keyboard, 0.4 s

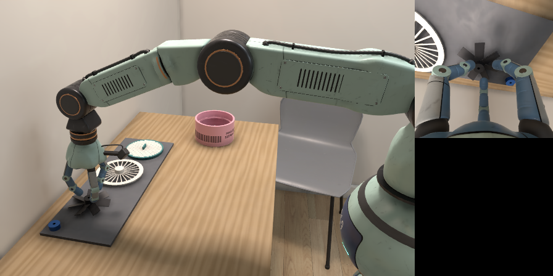R -292 539 733, -5 100 1, -49 -2 -87, 37, tips 0 -27 146, 23 13 147, -23 13 147. Base. Camera 598, 0 46 89, 100 -1 0

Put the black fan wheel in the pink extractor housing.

> a9 f19 w11 e8 j1 x9 thumb 0 4 0 index -5 -3 0 middle 5 -3 0
